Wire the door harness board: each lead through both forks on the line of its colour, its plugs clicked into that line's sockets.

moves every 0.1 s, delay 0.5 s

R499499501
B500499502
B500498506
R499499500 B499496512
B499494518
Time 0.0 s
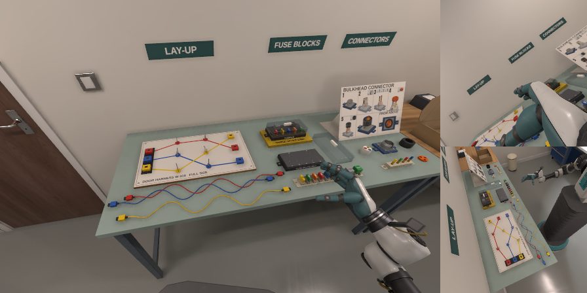C543 R578620333410508544539469587096t515488623i521606624m504606625r487607622l472604602e600620214 E505542

B499492524
B499490529
B498487535
B498485541
B498484546
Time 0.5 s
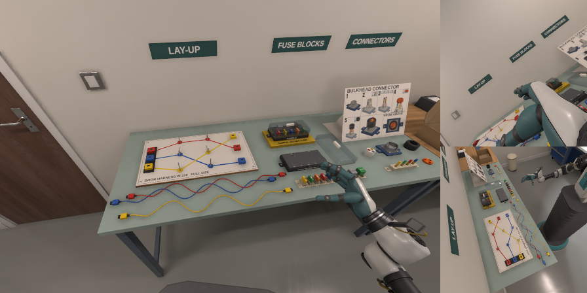C543 R579620333410508544539469587096t515488623i521606624m504606625r487607622l472604602e600620213 E505542

B498482551
B498481555
B498479560
B498477565
B498476569
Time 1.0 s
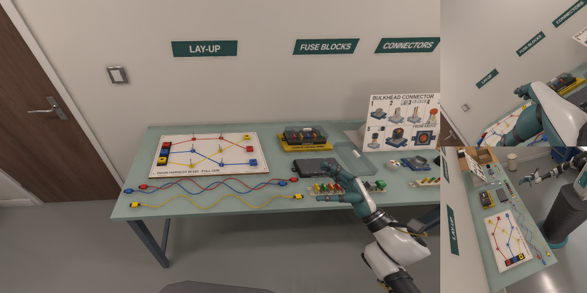C543 R579620333410508544539469587096t515488623i521606624m504606625r487607622l472604602e599620213 E505542

B498475572
B498473575
B498472578
B498472580
B498471583
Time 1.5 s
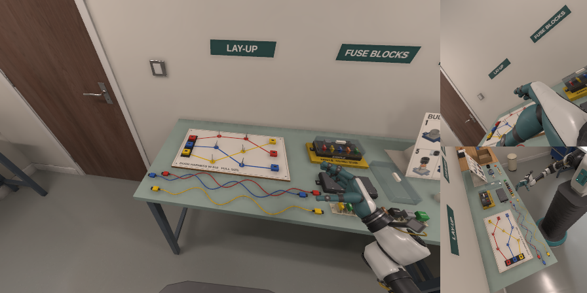C543 R579620333410508544539469587096t515488623i521606624m504606625r487607622l472604602e599620212 E505542

B498471583
B498470585
B498469587
B498469588
B498470587
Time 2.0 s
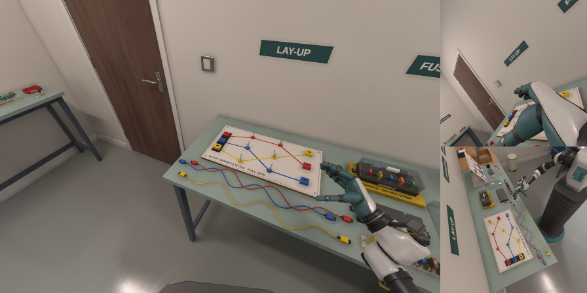C543 R578620333410508544539469587096t515488623i521606624m504606625r487607622l472604602e598620212 E505542

B498470588
B498470586
B497470584
B497470584
B498472580
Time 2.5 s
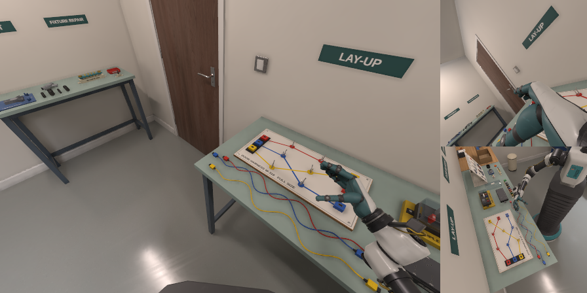C543 R578620333410508544539469587096t515488623i521606624m504606625r487607622l472604602e598620211 E505542

B498472579
B498473576
B498475572
B498476570
B498477566
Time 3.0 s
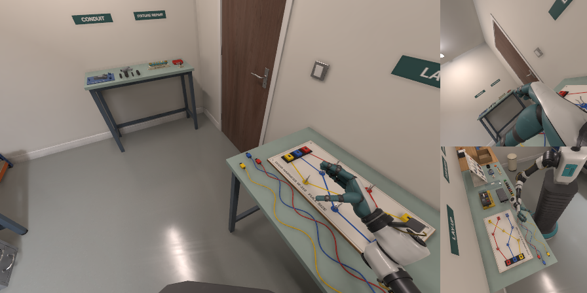C543 R578620333410508544539469587096t515488623i521606624m504606625r487607622l472604602e598621212 E505542

B498479561
B498480556
B498482552
B498484546
B498486541
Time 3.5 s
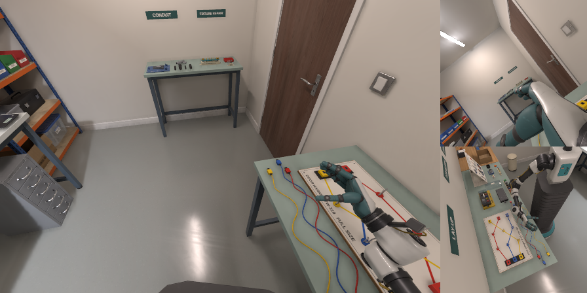C543 R578620333410508544539469587096t515488623i521606624m504606625r487607622l472604602e598621212 E505542

B499487536
B499489531
B499491525
B499494518
B499496512
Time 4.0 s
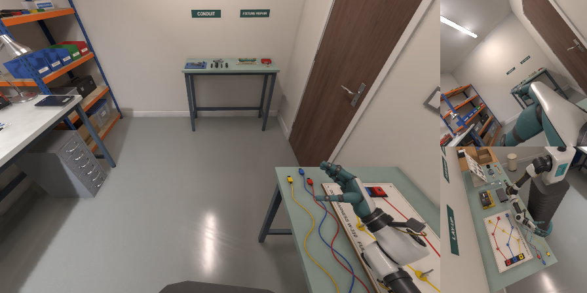C543 R578620333410508544539469587096t515488623i521606624m504606625r487607622l472604602e599620213 E505542

B500498507
hold
hold
hold
hold
